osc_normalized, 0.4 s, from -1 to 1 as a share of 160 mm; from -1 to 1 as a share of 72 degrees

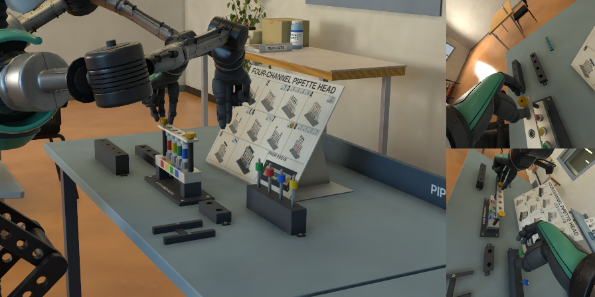R 485 -218 219, 0 1 -100, 51 86 1, 37, tips 15 20 125, 24 73 126, 6 72 125, -10 40 66, -21 39 59. L 469 83 169, 0 0 -100, 17 -98 0, 34, tips 15 -22 124, 24 -71 126, 6 -71 125, -10 -40 66, -21 -39 59. Base. Camera -206 -1621 548, 43 87 -24, 90 -44 0

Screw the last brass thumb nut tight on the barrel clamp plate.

[0.000, 0.000, 0.000, 0.000, 0.000, 0.000, 0.22, 0.000, 0.000, 0.000, 0.000, 0.000, 0.000, 0.000, 0.000, 0.000, 0.000, 0.000, 0.000, 0.000, 0.000, 0.000, 0.002, -0.007, -0.003, 0.000, -0.007, -0.006, 0.56, -0.001, -0.020, 0.001, -0.006, 0.063, 0.001, 0.000, 0.059, 0.000, 0.000, 0.000, 0.000, 0.000, 0.000, 0.000, 0.000, 0.000, 0.000]
